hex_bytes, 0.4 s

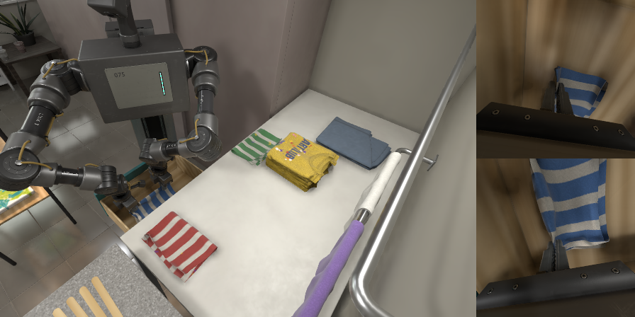R -421 969 618, 5 99 16, 76 7 -65, 4. L -318 969 739, -6 100 4, 76 7 -65, 5. Base. Camera 1649, 3 72 70, 100 -4 0

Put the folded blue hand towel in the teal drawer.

8037D580683C81180CB677F87CC80683E80D7FFB48800800800
